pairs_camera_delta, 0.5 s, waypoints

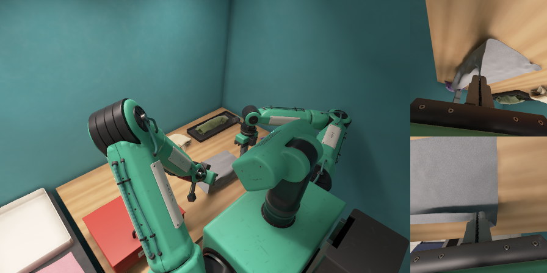R 178 87 1126, -9 84 53, 72 -32 62, 2. L 24 170 1003, 38 26 89, -85 -27 45, 2. Base. Camera 841, 3 -79 -61

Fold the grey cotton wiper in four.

R: position x=+13 y=+30 z=+5 rotation rx=-1.3 ry=+0.9 rz=-0.7 grip=+1 | L: position x=+13 y=+31 z=+4 rotation rx=+0.0 ry=+0.0 rz=+0.1 grip=+1 | base forward=+0 left=+0 turn_left=+0.0
